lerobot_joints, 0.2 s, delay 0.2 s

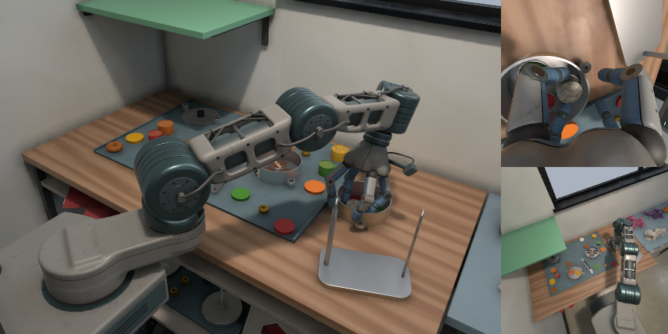R joints 30 3 68 36 -55 100 -102, 572 -292 44, -37 6 -93, -52 81 26, 72, tips 0 -47 157, 44 0 157, 0 44 157, -46 0 158. Torso joints 583. Base. Camera -223 -524 667, 70 46 -55, 56 -83 2
{"j1.pos": 29.6, "j2.pos": 3.1, "j3.pos": 67.8, "j4.pos": 36.4, "j5.pos": -54.8, "j6.pos": 100.4, "j7.pos": -101.8, "grip.pos": 45, "thumb_x.pos": 0.0, "thumb_y.pos": -46.8, "thumb_z.pos": 157.4, "index_x.pos": 44.4, "index_y.pos": 0.0, "index_z.pos": 156.8, "middle_x.pos": 0.0, "middle_y.pos": 44.3, "middle_z.pos": 156.8, "ring_x.pos": -45.9, "ring_y.pos": 0.0, "ring_z.pos": 157.5, "t1.pos": 582.5, "forward.pos": 0.0, "left.pos": 0.0, "turn_left.pos": 0.0}

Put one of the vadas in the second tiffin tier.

{"j1.pos": 28.2, "j2.pos": 4.3, "j3.pos": 62.4, "j4.pos": 40.2, "j5.pos": -48.2, "j6.pos": 101.4, "j7.pos": -108.3, "grip.pos": 46, "thumb_x.pos": 0.0, "thumb_y.pos": -47.3, "thumb_z.pos": 157.4, "index_x.pos": 46.1, "index_y.pos": 0.0, "index_z.pos": 157.4, "middle_x.pos": 0.0, "middle_y.pos": 45.9, "middle_z.pos": 157.3, "ring_x.pos": -46.2, "ring_y.pos": 0.0, "ring_z.pos": 157.5, "t1.pos": 582.5, "forward.pos": 0.0, "left.pos": 0.0, "turn_left.pos": 0.0}
